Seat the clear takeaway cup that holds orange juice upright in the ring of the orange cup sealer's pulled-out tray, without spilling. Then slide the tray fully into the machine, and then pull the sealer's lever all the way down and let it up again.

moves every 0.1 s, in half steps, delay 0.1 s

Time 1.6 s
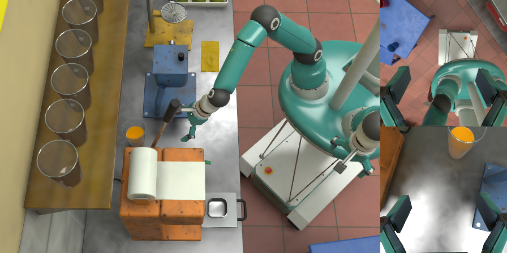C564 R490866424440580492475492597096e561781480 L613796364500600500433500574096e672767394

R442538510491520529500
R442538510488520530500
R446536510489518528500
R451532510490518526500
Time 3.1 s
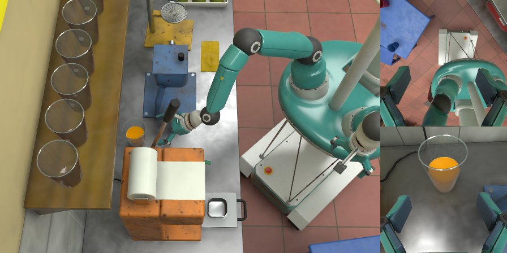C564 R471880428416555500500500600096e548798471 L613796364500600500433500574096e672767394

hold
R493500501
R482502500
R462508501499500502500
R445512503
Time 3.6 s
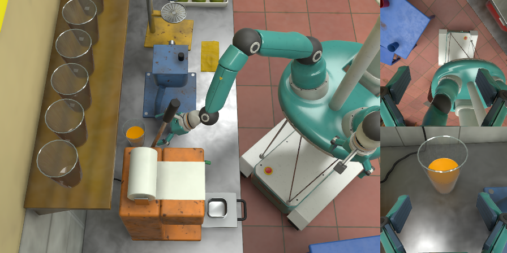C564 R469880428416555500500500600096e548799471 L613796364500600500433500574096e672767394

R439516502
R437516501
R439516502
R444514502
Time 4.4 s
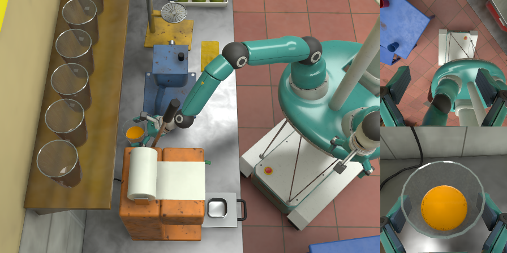C564 R447887428416555500500500600096e540815469 L613796364500600500433500574096e672767394

hold
R502496501502502501479
hold
R500496500500500500500
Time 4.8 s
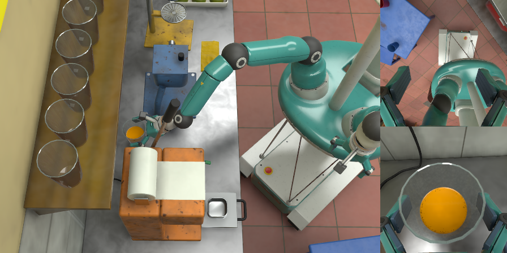C564 R446887428416554501501500600090e540815468 L613796364500600500433500574096e672767394

R500498500
hold
R502498501
hold
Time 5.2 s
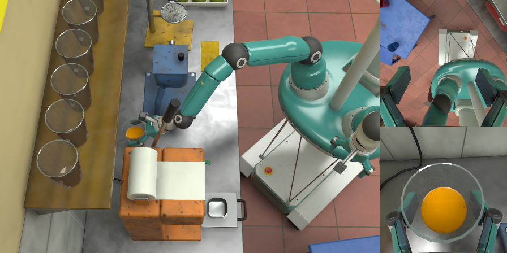C564 R446887428416554501501500600078e540815468 L613796364500600500433500574096e672767394

R502498501500500500497
hold
hold
hold
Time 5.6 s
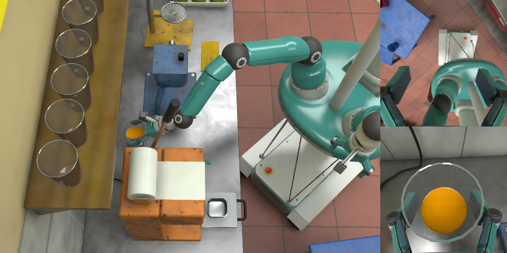C564 R446887428416554501501500600077e540815468 L613796364500600500433500574096e672767394

hold
R500490500
R500476500
R500452500
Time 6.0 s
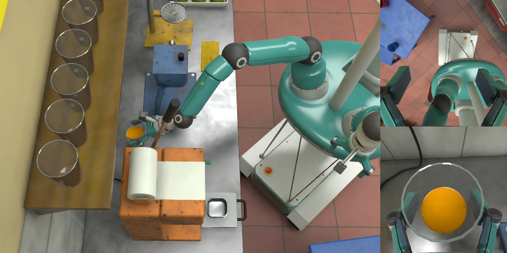C564 R446886428416555501501500600077e540815468 L613796364500600500433500574096e672767394

R507432499
R518420495499498502500
R528422487500496500500
R544434479500494500500
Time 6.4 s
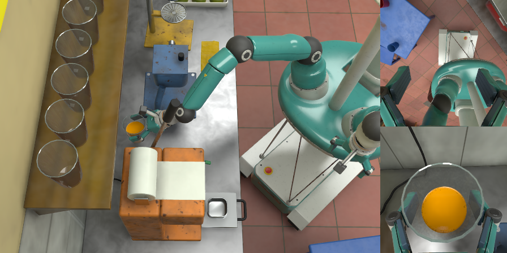C564 R450871426416554499499500600077e544804471 L613796364500600500433500574096e672767394

R559450471500492500500
R577468464500490500500
R590482457500488500500
R599492452500486500500
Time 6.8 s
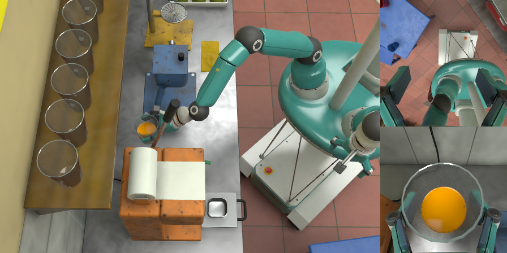C564 R463864420416554494493500600077e550796471 L613796364500600500433500574096e672767394

R600496453500486500500
R601498451500486500500
R600498450500486500500
R600498449500486500500
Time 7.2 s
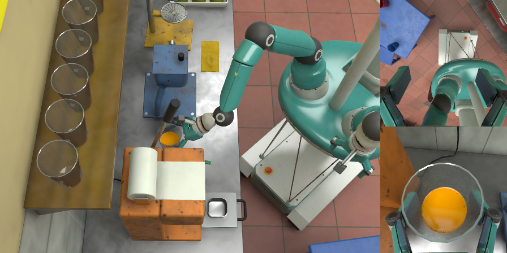C564 R484864410417554485482500598077e557789470 L613796364500600500433500574096e672767394

R599498448500486500500
R593498441500484500500
R589498432500484500500
R579498423500484500500
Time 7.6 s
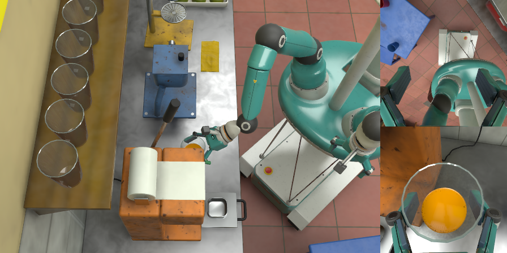C564 R507864395420554475470500595077e566784462 L613796364500600500433500574096e672767394

R572498415500484500500
R560496407500484500500
R551496403500484500500
R539496401498484499500
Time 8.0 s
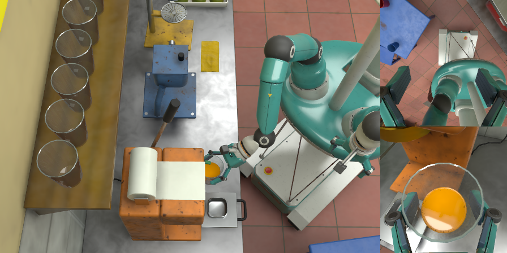C564 R519864378422554467461499592077e571786454 L613796364500600500433500574096e672767394

R529498403498486499500
R519500416500488500500
R512504435500490500500
R505508462
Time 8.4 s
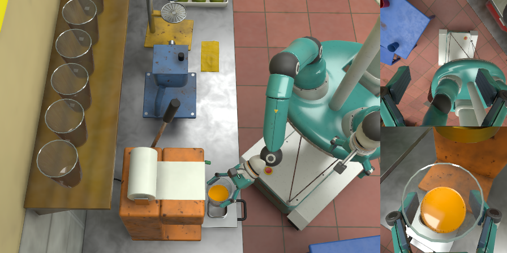C564 R524865359426554460452499588077e575793443 L613796364500600500433500574096e672767394

R503510484
R503506495
R503500499500498500500
hold
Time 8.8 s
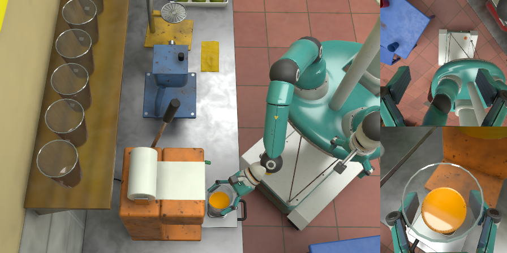C564 R525867355427554459451500587077e576797439 L613796364500600500433500574096e672767394

hold
hold
hold
R499500502
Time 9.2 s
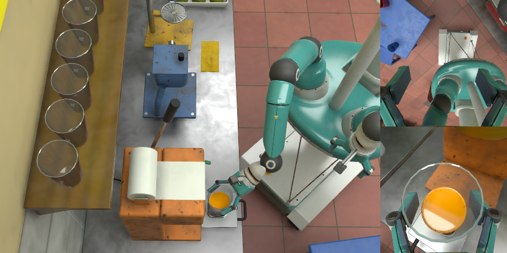C564 R525867355427555459451500587077e576797439 L613796364500600500433500574096e672767394

R499506502
R500516500
R500522500
R500526500
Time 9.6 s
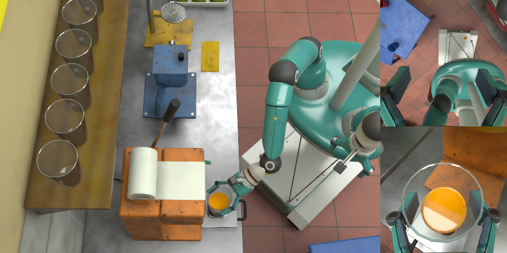C564 R525870355427555459451500587077e575798439 L613796364500600500433500574096e672767394

R501526503
R501518503
R502510501
R502502501
